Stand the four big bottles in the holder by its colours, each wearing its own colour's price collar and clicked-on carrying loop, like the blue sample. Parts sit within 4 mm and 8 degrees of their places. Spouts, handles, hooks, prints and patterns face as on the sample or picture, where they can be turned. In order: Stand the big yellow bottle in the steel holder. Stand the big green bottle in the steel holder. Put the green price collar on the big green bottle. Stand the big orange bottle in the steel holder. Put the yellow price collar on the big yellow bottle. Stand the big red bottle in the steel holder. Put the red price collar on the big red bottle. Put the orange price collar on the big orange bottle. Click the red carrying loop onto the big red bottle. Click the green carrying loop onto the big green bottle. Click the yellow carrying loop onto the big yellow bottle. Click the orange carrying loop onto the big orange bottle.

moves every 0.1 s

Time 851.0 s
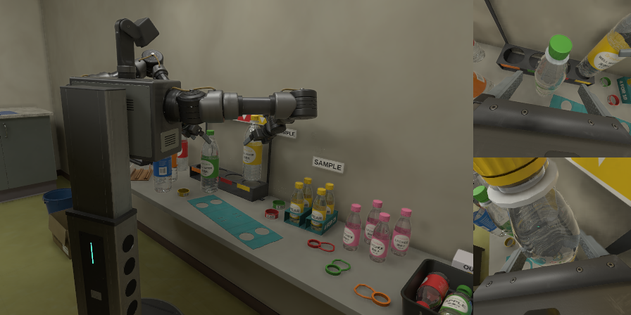C515 R524586635456558569585500553092e558525526 L460584636552567553572500431110e401494634

hold
hold
R499500498 L501507503
R498506498500500500500 L504516506
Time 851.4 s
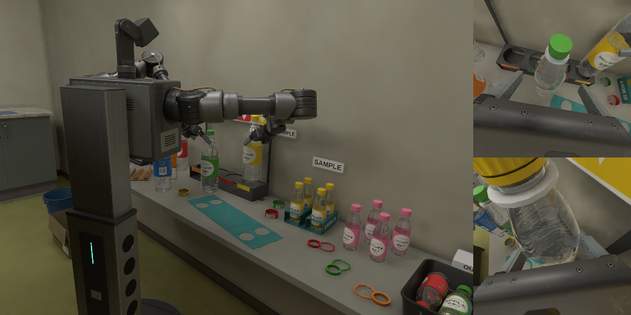C515 R523586635457558569584500553092e558525526 L461586636552567553572500431110e401494634

R499513498 L508525510
R499517499 L510529512e500539516
R500527499 L511531513e497543518
R499535498 L510531513e495544517
